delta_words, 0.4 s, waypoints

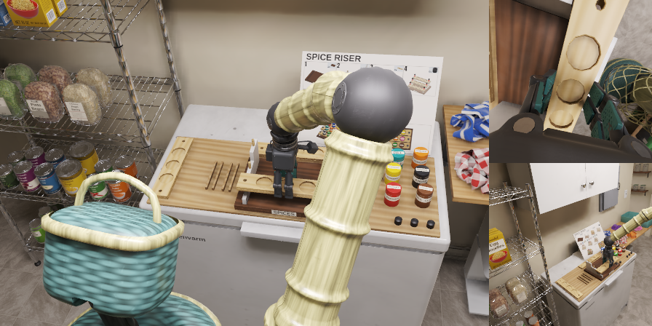R 33 977 948, -1 100 0, -23 0 -97, 57. Camera 1077, -6 68 73, 100 8 0

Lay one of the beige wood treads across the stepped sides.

R down 10 ccw 1 close 7
